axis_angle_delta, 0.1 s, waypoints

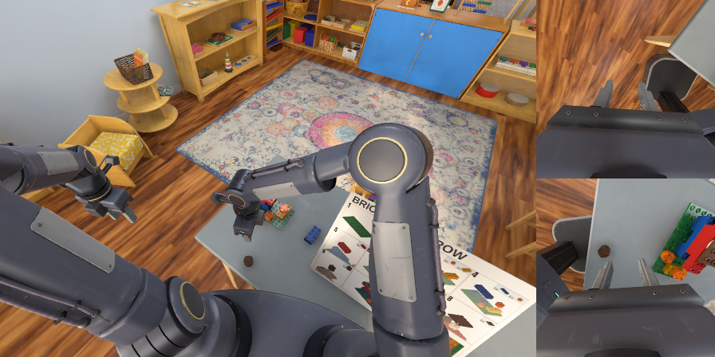R 341 133 117, 0 -1 -100, 100 -2 0, 46. L 278 487 187, 0 0 -100, 1 -100 0, 45. Base. Camera 46 17 768, 61 12 -78, 20 -98 0

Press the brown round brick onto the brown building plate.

right position: -5.1 0.0 -4.0; rotation: 0.02 0.04 1.00 9.0
left position: 0.0 0.0 0.0; rotation: 0.96 -0.27 -0.07 0.1
base: 0.0 0.0 0.0
